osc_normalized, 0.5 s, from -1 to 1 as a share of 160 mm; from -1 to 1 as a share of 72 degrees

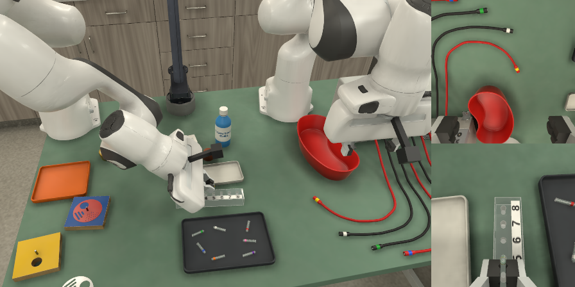R 415 51 58, 5 70 -71, 100 -7 0, 5. L 511 364 233, 0 0 -100, 0 -100 0, 80. Camera 957 -3 677, -74 10 -66, 13 99 0

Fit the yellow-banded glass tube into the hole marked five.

[0.000, -0.006, -0.013, 0.014, -0.002, 0.000, 0.95, 0.000, 0.000, 0.000, 0.000, 0.000, 0.000, -1.00]
